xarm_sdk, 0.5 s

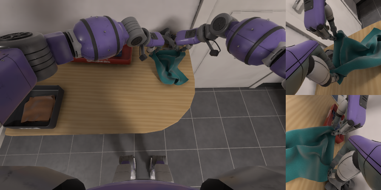R 558 -175 118, 30 -3 -95, 23 97 4, 0, tips 14 38 123, 17 53 124, 7 45 62, -10 43 56. L 541 -49 119, 22 7 -97, -48 88 -4, 0, tips 14 -40 124, 16 -55 125, 7 -45 62, -10 -44 56. Base. Head 0 66. Camera 89 0 639, 41 0 -91, 0 -100 0
right.set_servo_cartesian([558.2, -175.4, 118.3, 177.6, 17.1, 166.1])
right.set_gripper_position(0)
right.move_thumb(14.4, 38.3, 123.3)
right.move_index(16.7, 53.1, 124.3)
right.move_middle(6.7, 45.1, 62.3)
right.move_ring(-10.2, 42.9, 55.9)
left.set_servo_cartesian([541.4, -48.9, 118.6, -177.5, 13.3, -150.9])
left.set_gripper_position(0)
left.move_thumb(14.2, -39.6, 123.6)
left.move_index(16.4, -54.5, 125.0)
left.move_middle(6.7, -45.0, 62.5)
left.move_ring(-10.1, -43.5, 55.7)
base.move(0.0, 0.0, 0.0)
head.move(0.0, 66.0)

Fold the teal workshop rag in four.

right.set_servo_cartesian([525.2, -168.1, 171.1, 175.8, 12.5, 169.0])
right.move_thumb(16.6, 51.6, 118.3)
right.move_index(19.2, 39.1, 118.4)
right.move_middle(6.6, 45.1, 63.0)
left.set_servo_cartesian([511.2, -36.3, 171.1, -176.1, 10.2, -156.5])
left.move_thumb(17.1, -55.2, 117.7)
left.move_index(19.2, -38.6, 118.2)
left.move_middle(6.6, -44.5, 62.8)
left.move_ring(-10.1, -43.2, 56.0)
base.move(-0.1, 0.2, 0.0)
head.move(0.0, 65.9)
